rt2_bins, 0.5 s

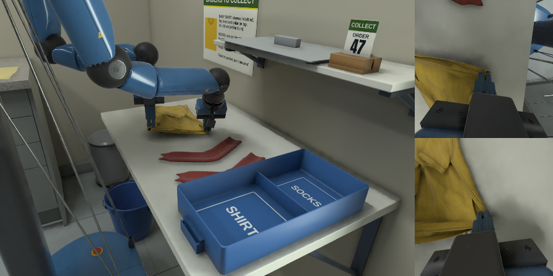R 514 -37 848, 13 49 -86, 95 -31 -4, 3. L 329 19 876, 0 1 -100, -94 33 0, 3. Base. Camera 73 -860 1257, 43 79 -44, 88 -47 1

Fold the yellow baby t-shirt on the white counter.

0 129 128 128 128 128 128 252 130 125 128 128 128 128 247 128 128 128
